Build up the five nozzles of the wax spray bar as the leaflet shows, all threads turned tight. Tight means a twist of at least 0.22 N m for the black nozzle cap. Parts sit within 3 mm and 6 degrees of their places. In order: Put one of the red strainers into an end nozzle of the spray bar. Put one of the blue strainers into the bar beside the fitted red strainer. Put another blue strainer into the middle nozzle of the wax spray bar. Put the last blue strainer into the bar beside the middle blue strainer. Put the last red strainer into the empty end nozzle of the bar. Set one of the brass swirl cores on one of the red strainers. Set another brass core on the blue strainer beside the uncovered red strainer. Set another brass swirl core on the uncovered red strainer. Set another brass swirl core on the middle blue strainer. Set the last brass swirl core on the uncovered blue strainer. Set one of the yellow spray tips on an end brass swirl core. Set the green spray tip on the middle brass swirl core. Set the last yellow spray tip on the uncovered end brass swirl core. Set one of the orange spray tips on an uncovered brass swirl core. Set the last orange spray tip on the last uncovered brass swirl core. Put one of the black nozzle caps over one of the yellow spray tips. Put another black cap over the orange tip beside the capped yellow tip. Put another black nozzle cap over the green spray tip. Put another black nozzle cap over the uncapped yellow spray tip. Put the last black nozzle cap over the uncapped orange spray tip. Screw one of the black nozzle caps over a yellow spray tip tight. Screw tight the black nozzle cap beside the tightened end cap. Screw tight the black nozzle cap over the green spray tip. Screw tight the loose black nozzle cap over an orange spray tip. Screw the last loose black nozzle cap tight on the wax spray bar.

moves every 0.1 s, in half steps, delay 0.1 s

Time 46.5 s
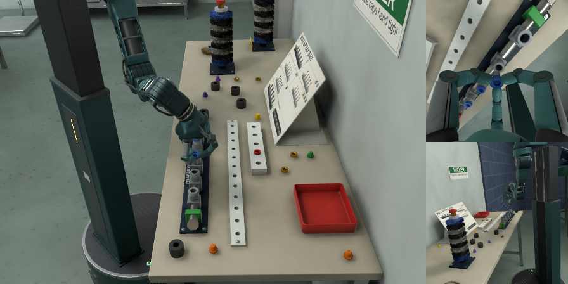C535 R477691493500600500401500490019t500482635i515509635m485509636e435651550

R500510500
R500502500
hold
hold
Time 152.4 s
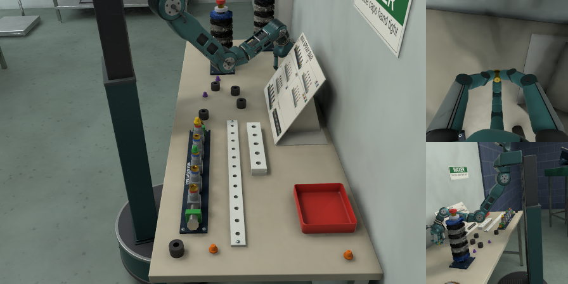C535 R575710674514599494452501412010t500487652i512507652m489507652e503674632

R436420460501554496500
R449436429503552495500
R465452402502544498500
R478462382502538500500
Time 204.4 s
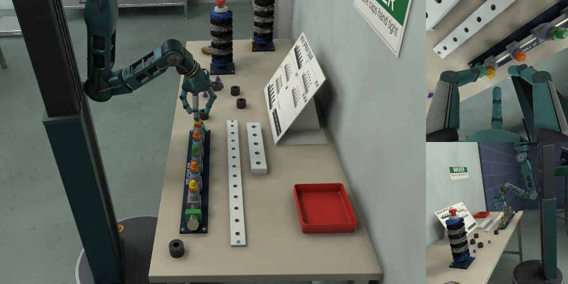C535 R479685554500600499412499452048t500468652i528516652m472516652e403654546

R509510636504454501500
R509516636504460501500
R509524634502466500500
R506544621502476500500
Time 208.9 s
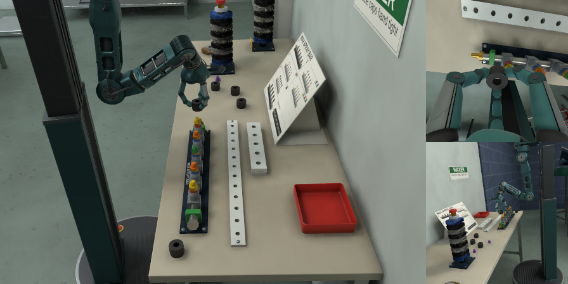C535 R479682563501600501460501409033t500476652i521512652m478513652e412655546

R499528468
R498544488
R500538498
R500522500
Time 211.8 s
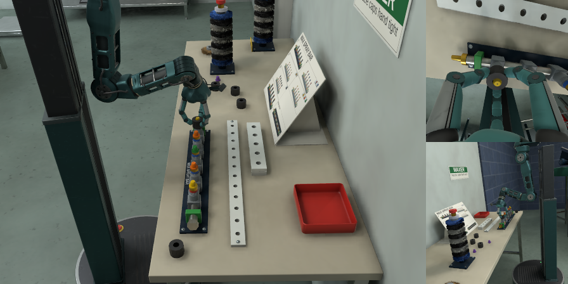C535 R479697557500600500462500407032t500476652i521512652m478513652e408655548

R502502500500530500500
R502502500500532500500
R502502500500526500500
R502502500500528500500
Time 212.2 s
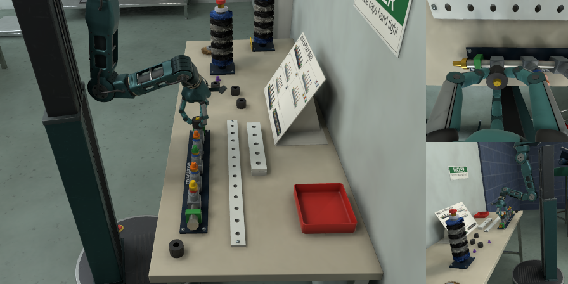C535 R479697557500600500447500415032t500476652i521512652m478513652e406654548

R502502500500532500500
R502502500500524500500
hold
hold
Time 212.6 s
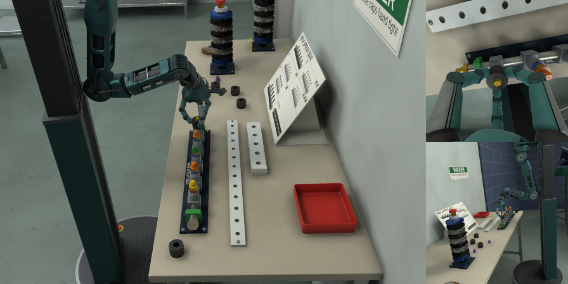C535 R479697557500600500433500426032t500476652i521512652m478513652e403654548

R502502500500496500500t500508497i491494496m509494496
R502502500500494500500t500503499i497498499m503498499
R502502500500494500500t500499500i501500500m499500500
Rt500499500
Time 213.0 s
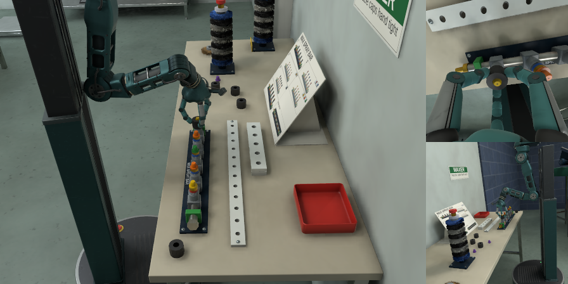C535 R479697557500600500435500424034t500476652i521512652m477513652e403654548

Rt500498500i501501500m499501500
R502500500t500498500i502501500m498501500
R500488500t500495500i505503500m496502500
R500470500t500495500m495503500
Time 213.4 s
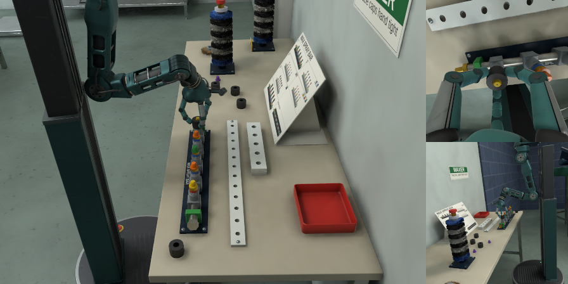C535 R479697557500600500436500423039t500473652i523513652m475515652e403654548

R503454506m497502500
R511446516t500498500m499500500
R527458542
R546478569
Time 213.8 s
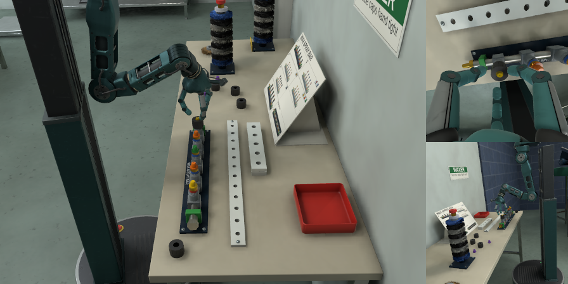C535 R480687559501600500436500424048t500468652i527516652m471517652e406654547

R560500591500502500500
R566514602i501500500
R569522608
R569526608
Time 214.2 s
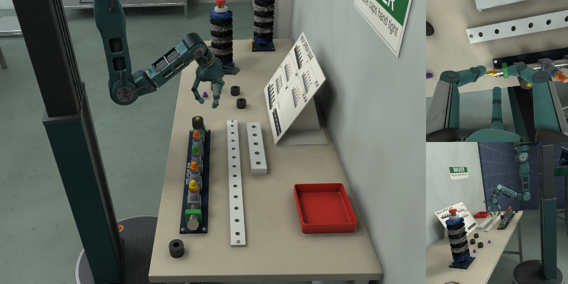C535 R492688577500600499435500424048t500468652i528516652m472516652e421656545

R569528608
R569528606
R571528606502502500500
R570530604
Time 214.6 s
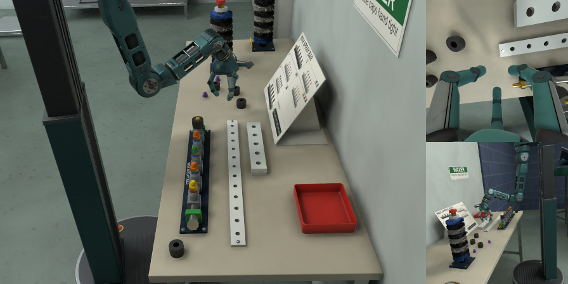C535 R507693599500600499435499424048t500468652i528516652m472516652e438655554

R565534596
R557538586
R544544566
R530544544
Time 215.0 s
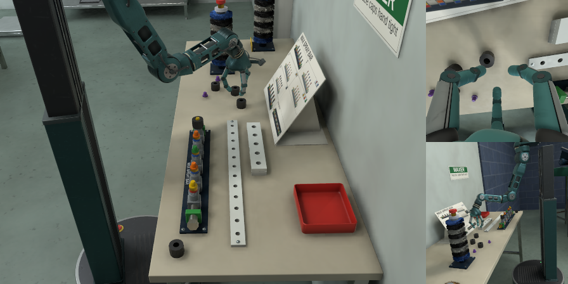C535 R519700619499600499434499425048t500468652i528516652m472516652e453649566

R515538518
R507528503
R502516498
hold
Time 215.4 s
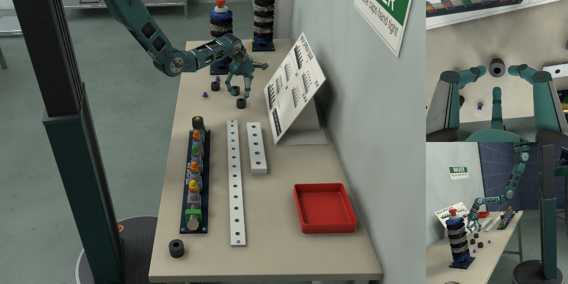C535 R522707623500600500434500425048t500468652i528516652m472516652e457646571

hold
hold
R500514498
R500528498
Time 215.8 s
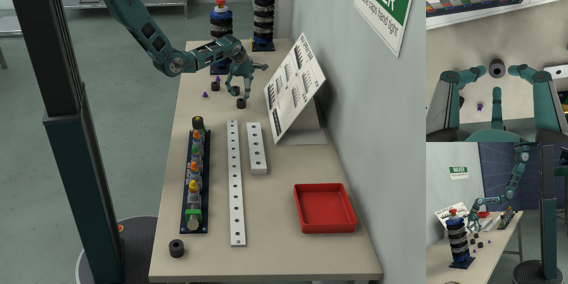C535 R522708623500600500434500425048t500468652i528516652m472516652e457646571

R500538498
R500540500
R498534500
R498522500
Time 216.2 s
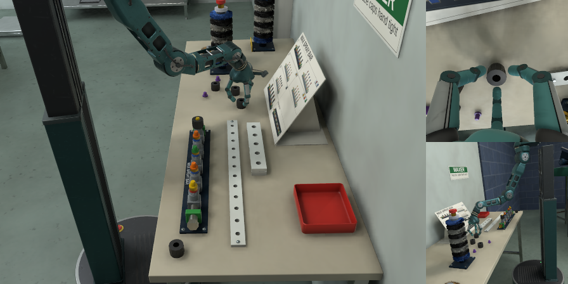C535 R522715622500600500434500425048t500468652i528516652m472516652e458645571

hold
R500502500
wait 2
Rt500504500i496498500m504498500
hold
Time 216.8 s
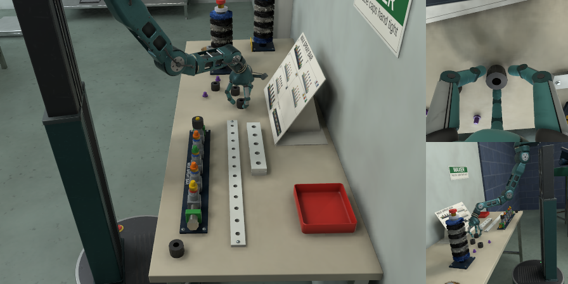C535 R522717623500600500434500425048t500468652i528516652m472516652e458645571

Rt500504500i496498500m504498500
Rt500504500i496498500m504498500
Rt500504500i496498500m504498500
Rt500504500i496498500m504498500
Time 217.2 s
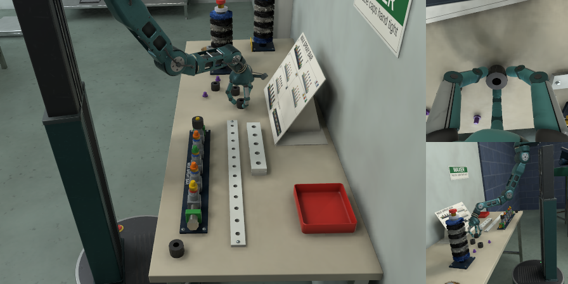C535 R522717623500600500434500425038t500473652i524514652m476514652e458645571

Rt500501499i498499499m502499499
Rt500505498i493496497m507496497
Rt500509496i488493494m512493494
Rt500511496i487492494m514492494
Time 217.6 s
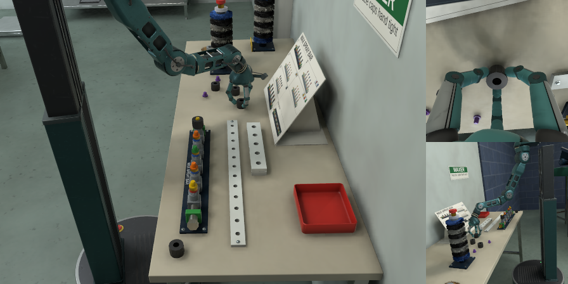C535 R522717623500600500434500425035t500474652i522513652m477513652e458645571

R500492500
R500476498
R491458481m512493495
R477442451
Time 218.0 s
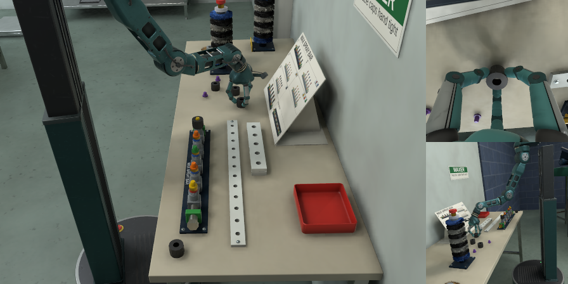C535 R522715622500600500434500425033t500475652i521512652m478513652e458645571

R460436422
R451440401
R444448388
R442456384
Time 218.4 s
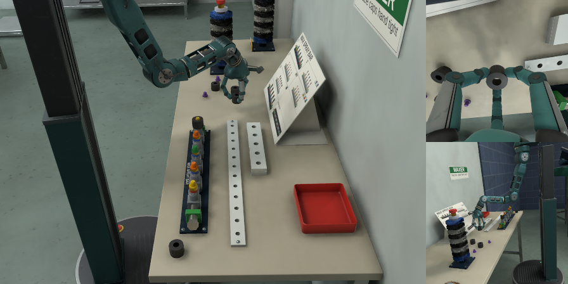C535 R515703609501600501434501425033t500475652i521512652m478513652e447652560

R441460382
R441460382
R441460382
R441460382
